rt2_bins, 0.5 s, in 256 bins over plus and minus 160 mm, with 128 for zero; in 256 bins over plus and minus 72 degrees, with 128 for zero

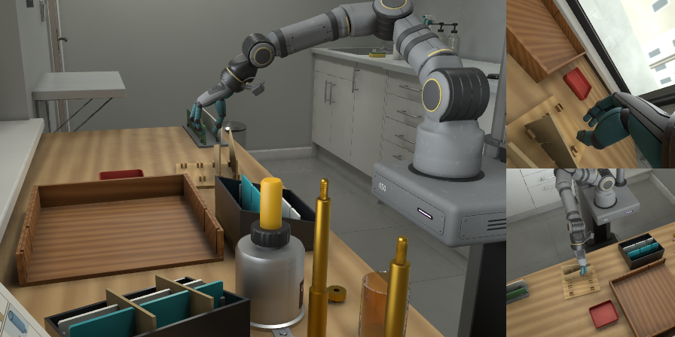R 496 -302 123, 2 -20 -98, 100 -9 3, 17, tips 13 25 104, 18 54 106, 4 54 105. Base. Camera 733 897 401, -27 -92 -29, -96 28 1

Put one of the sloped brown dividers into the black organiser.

0 129 128 128 128 128 128 202 128 128 128 128 128 128 128 128 128 106 108 128
